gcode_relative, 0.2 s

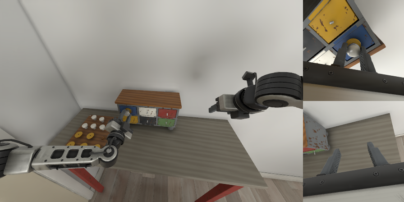R 471 -216 236, 56 2 -83, 5 -100 0, 62. L 474 200 147, 100 5 0, -3 63 77, 29. Base. Camera 125 14 527, 78 12 -62, 16 -99 0

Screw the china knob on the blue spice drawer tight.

T2 G91 G1 X0.0 Y0.0 Z0.0 A25.5 B1.0 C0.3 S23.4
